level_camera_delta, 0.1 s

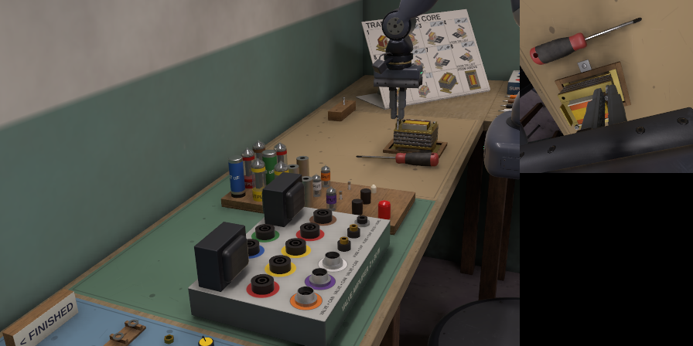R 322 425 1419, 0 100 -2, -89 1 46, 8. Base. Camera 1329, -2 37 93, 100 7 0

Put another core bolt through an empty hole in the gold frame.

R501507499500500500492 B500500500
